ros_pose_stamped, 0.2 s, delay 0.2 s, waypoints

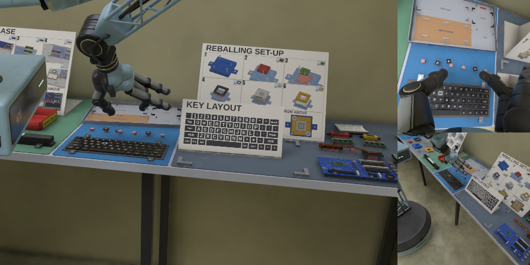R 346 528 99, 27 50 -82, 96 -18 21, 72, tips 0 -48 176, 30 125 157, 0 47 178, -30 125 157. Camera 330 -729 501, 18 92 -35, 98 -17 6
pose: {position: {x: 0.3465, y: 0.5283, z: 0.0989}, orientation: {x: -0.716, y: -0.633, z: -0.278, w: 0.100}}
gripper: {position: 0.0719}
thumb: {thumb_x: 0.0000, thumb_y: -0.0483, thumb_z: 0.1756}
index: {index_x: 0.0303, index_y: 0.1249, index_z: 0.1569}
middle: {middle_x: 0.0000, middle_y: 0.0469, middle_z: 0.1779}
ring: {ring_x: -0.0303, ring_y: 0.1250, ring_z: 0.1567}

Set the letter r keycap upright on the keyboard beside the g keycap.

pose: {position: {x: 0.3577, y: 0.5462, z: 0.0891}, orientation: {x: -0.645, y: -0.703, z: -0.290, w: 0.079}}
gripper: {position: 0.0714}
thumb: {thumb_x: 0.0000, thumb_y: -0.0487, thumb_z: 0.1758}
index: {index_x: 0.0303, index_y: 0.1248, index_z: 0.1570}
middle: {middle_x: 0.0000, middle_y: 0.0461, middle_z: 0.1778}
ring: {ring_x: -0.0303, ring_y: 0.1254, ring_z: 0.1564}
